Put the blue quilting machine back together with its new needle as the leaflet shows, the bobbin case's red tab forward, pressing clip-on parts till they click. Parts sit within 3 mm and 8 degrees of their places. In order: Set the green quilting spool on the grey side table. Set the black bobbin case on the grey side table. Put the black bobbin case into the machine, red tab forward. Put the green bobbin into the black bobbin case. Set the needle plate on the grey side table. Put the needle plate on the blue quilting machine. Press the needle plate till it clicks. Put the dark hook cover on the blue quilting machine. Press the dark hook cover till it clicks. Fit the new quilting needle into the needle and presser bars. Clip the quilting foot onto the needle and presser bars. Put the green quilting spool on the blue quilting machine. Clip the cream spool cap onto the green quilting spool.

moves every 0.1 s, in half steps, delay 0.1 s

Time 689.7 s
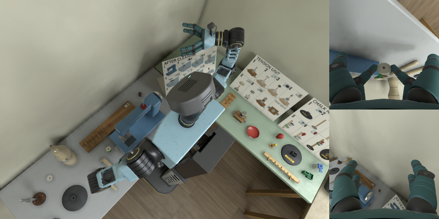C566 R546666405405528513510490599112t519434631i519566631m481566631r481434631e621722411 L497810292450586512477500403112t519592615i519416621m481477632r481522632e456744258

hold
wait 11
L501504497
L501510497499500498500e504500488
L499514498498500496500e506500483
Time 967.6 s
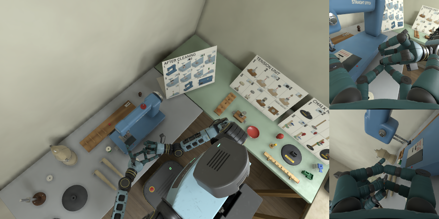C566 R503788309400493506496589545000t519493608i519506608m481507608r481493608e619756332 L505787301540533586592481465112t519592615i519404612m481492631r481508631e478738185

Lm500502499r500496499
hold
Lm500503499
hold
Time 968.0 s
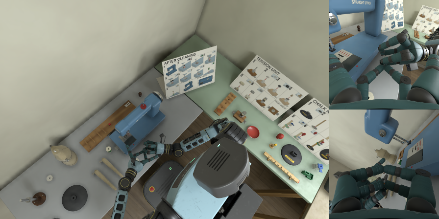C566 R503788309400493506496589545000t519493608i519506608m481507608r481493608e619756332 L505787301540533586592481465112t519592615i519404612m481492631r481507631e478738185

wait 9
Rt500500499i500500499m500499499r500501499
Rt500497500i500503500m500503500r500498500
Rt500494501i500507501m500506501r500494501
Rt500493501i500507501m500507501r500493501
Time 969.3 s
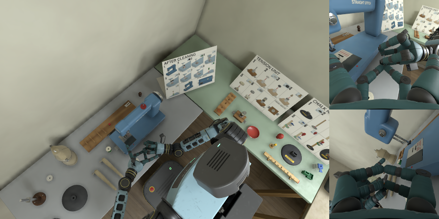C566 R503788309400493506496589545000t519492608i519508608m481509608r481492608e619756332 L505787301540533586592481465112t519592615i519404612m481492631r481507631e478738185

hold
hold
hold
Ri500501500
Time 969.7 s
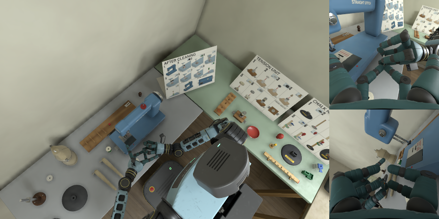C566 R503788309400493506496589545013t519485609i519515609m481515609r481486610e619756332 L505787301540533586592481465112t519592615i519404612m481492631r481507631e478738185

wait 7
R509494507498502496500
R517490515499502492500
R524488521498502490500
R526488522497502488500
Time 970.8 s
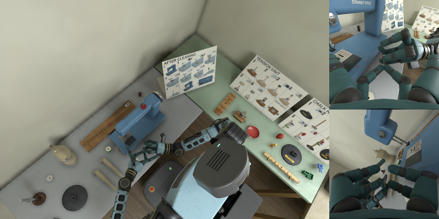C566 R504788310400495507499589545013t519485609i519515609m481515609r481486610e621755332 L505787301540533586592481465112t519592615i519404612m481492631r481507631e478738185

R526486522497502488500
R526486522497502488500
R524486523497502488500
R524486521496504491500
